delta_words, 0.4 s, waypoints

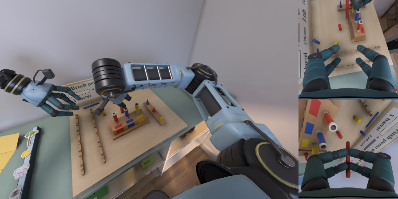R -146 295 339, -24 78 58, -85 -45 26, 0, tips 19 -6 108, 19 7 108, -19 8 109, -19 -9 109. L -298 286 285, 57 79 22, 36 0 -93, 39, tips 19 28 131, 19 -28 131, -19 -28 131, -19 28 131. Base. Camera 470, 0 67 75, 100 0 0

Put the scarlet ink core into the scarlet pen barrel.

R left 5 up 15 near 59 tipaway 11 ccw 13 tipright 25t500500499i500499499m500497498r500503498 L near 1 close 1t500500500i500500500m500500500r500500500 B500500500
